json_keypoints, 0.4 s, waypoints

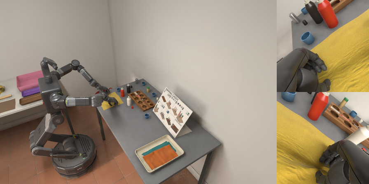R 544 -117 14, 3 9 -100, 100 3 3, 24, tips 16 32 122, 20 69 124, 4 71 124, -13 72 121, -28 74 110. L 545 99 14, 2 -10 -100, -100 4 -3, 23, tips 16 -32 122, 21 -68 125, 4 -72 124, -13 -71 122, -28 -73 109. Base. Camera 60 -1609 1281, 39 71 -58, 87 -49 -2
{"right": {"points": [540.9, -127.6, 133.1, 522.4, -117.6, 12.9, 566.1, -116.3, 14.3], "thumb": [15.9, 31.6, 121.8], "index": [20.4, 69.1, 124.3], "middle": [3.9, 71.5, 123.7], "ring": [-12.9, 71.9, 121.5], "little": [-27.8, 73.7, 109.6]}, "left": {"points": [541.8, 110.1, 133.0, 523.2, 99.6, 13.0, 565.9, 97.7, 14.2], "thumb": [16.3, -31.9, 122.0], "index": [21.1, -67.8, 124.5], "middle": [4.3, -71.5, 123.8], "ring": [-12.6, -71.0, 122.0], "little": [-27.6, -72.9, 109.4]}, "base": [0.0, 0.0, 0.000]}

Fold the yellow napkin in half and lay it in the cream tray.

{"right": {"points": [544.9, -128.3, 130.7, 534.2, -118.2, 10.8, 562.8, -117.3, 11.7], "thumb": [16.5, 40.3, 120.1], "index": [20.6, 62.5, 123.3], "middle": [3.9, 66.1, 123.5], "ring": [-12.9, 64.9, 121.5], "little": [-27.9, 66.6, 109.6]}, "left": {"points": [545.5, 110.8, 130.5, 532.0, 100.1, 10.7, 564.6, 98.7, 11.6], "thumb": [15.7, -32.3, 122.6], "index": [21.1, -65.4, 124.8], "middle": [3.9, -67.4, 124.5], "ring": [-12.5, -66.9, 121.9], "little": [-27.7, -68.9, 109.5]}, "base": [0.1, 0.2, 0.000]}
